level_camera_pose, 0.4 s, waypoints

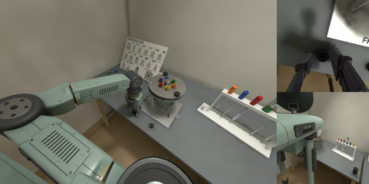R -24 539 378, 1 100 -1, 90 -1 -44, 40. Base. Head 22 45. Camera 1351, 0 70 71, 100 0 0
R494635345501600499590499456040 B500500500 E500500

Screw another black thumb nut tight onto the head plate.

R494637345501600499590499456040
